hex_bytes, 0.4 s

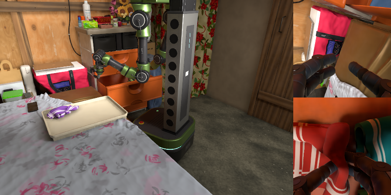R -176 843 2042, -11 98 18, 85 0 53, 4, tips 0 -13 144, 12 9 147, -12 8 147. L -433 500 1578, -55 52 66, 44 85 -29, 20, tips 0 19 145, 12 -18 146, -12 -18 146. Base. Camera 1192, 0 41 91, 100 0 0

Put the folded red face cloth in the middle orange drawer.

81282D7B68337F97E79AC80059A8B0800A4F87D800A5E886800800800800800800D6B800800800800800800800800800800800800
